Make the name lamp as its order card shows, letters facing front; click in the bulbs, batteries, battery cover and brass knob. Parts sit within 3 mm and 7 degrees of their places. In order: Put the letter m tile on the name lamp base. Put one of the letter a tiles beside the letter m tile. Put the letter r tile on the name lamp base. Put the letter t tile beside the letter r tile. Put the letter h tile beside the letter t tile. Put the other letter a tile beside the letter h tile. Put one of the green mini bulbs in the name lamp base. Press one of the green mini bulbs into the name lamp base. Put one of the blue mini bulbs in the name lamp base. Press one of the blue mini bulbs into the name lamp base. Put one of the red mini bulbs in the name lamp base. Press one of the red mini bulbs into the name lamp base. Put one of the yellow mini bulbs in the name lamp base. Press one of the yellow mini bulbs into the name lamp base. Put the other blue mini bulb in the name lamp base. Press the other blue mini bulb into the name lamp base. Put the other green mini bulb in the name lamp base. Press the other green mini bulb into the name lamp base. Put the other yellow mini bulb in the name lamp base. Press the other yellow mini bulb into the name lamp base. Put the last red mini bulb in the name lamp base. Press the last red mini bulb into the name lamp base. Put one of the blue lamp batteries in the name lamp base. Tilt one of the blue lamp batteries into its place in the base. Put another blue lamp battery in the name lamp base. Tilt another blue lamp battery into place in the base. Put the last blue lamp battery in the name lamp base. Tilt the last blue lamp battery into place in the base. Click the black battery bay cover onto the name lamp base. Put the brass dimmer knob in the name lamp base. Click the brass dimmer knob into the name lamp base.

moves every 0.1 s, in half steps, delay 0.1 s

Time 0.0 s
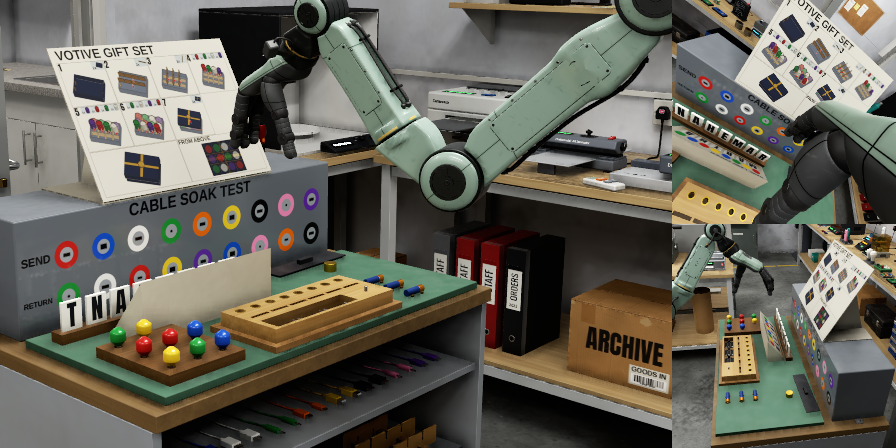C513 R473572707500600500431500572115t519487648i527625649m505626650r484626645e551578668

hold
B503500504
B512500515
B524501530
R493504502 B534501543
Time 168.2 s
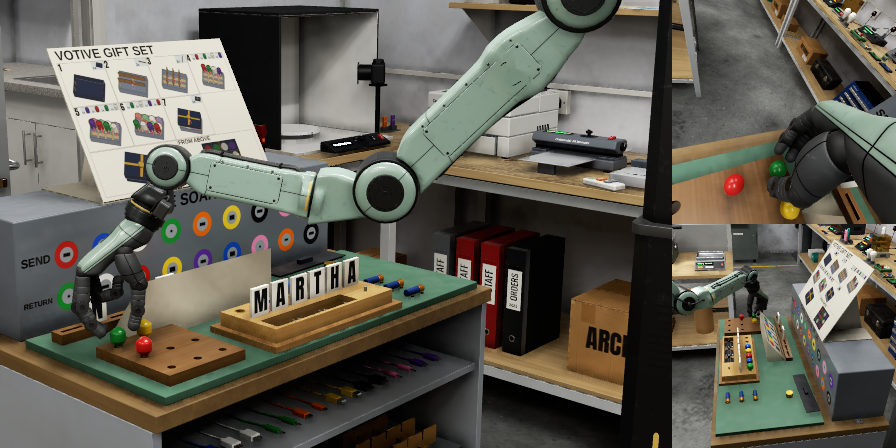C513 R418636653516598489401515492032t519530648i531582649m508582650r487548579e524581661

hold
hold
hold
Rt500503500i500498500m500496500
Rt500505500i500497500m500495500
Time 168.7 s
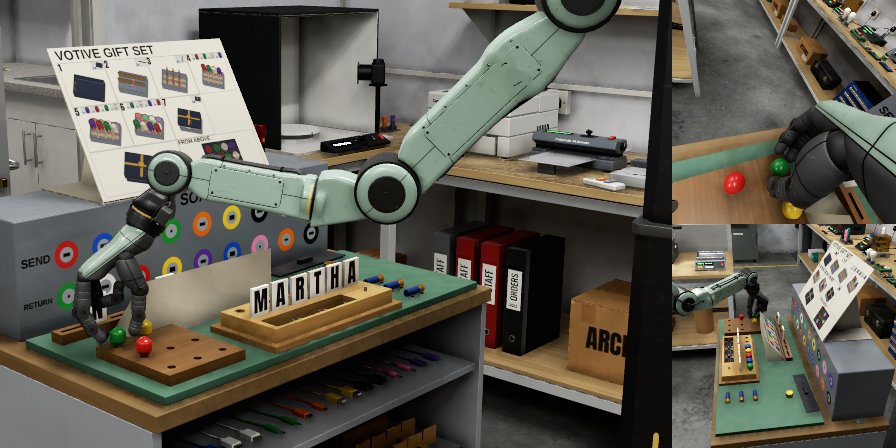C513 R418637653515598489401515492032t519530648i531582649m508582650r487548579e524581661

Ri500497501m500495500
Rt500504501i500497501m500495500
Rt500503500i500495500m500495500
Rt500504500i499493500m500495500
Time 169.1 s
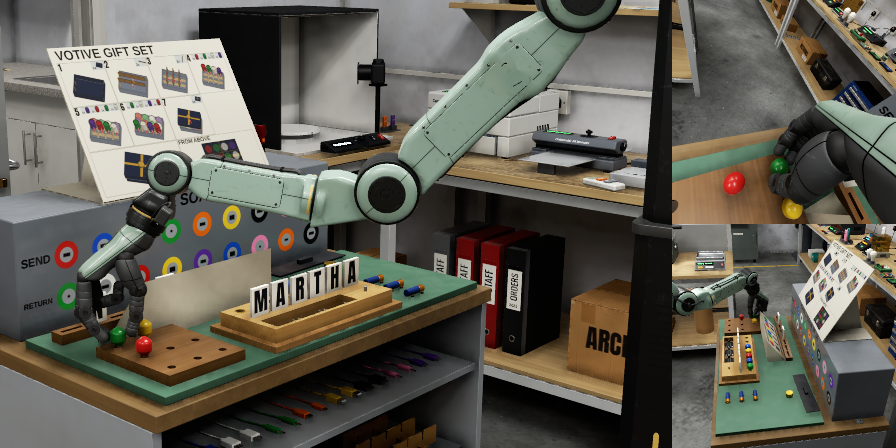C513 R418637653515598489401515492023t520535648i531579650m508577650r487548579e524581661

Rt500501500i499494500m500499500
Ri500494500
Rt500505499i500498499m500497499
R500500500t501510497i499497498m500495498r500501497
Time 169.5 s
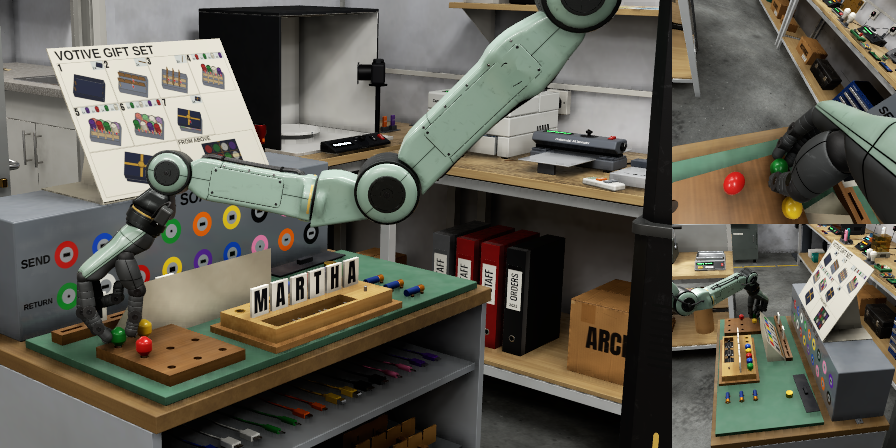C513 R418637653515598489401515492018t520536649i531573651m508573650r487548579e524581661

Ri499498498r500500496
Ri499496498
R500488500t501509498m500495498r500500497
R500470500r500500497
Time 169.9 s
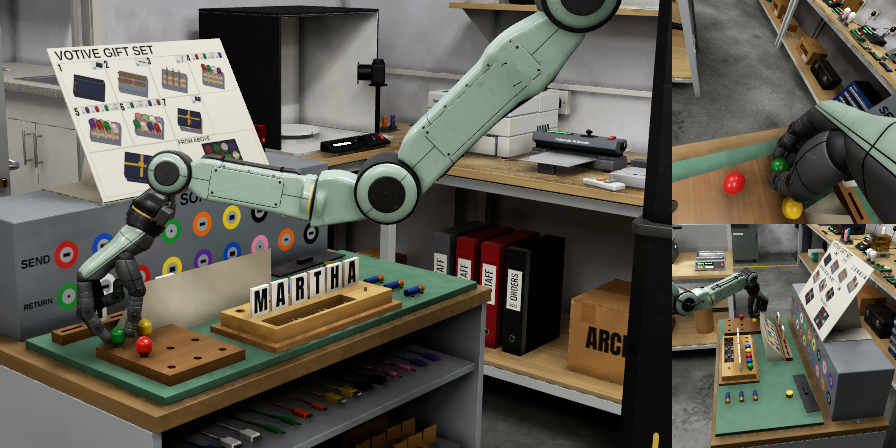C513 R418637653515598489401515492016t520538648i531573650m508573650r487548576e524581661

R502452501r500500497
R507442504i499495499r500501497
R520442516t500510497r500501497
R538448532t501512497i499494499m500494498r500501497
